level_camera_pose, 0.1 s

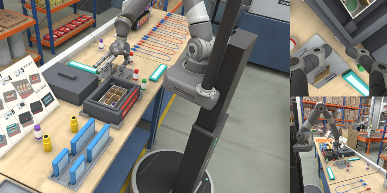R -67 823 1292, -7 99 -9, -89 -10 -44, 26, tips 0 -26 176, 30 123 158, 0 24 178, -30 122 159. Base. Camera 965, 7 61 79, 99 -12 0
R483706573493599491411490456026t500500500i500500500m500500500r500500500 B500500500

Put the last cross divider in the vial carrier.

R480709585492600495402492482027i500501498m500501501r500503497
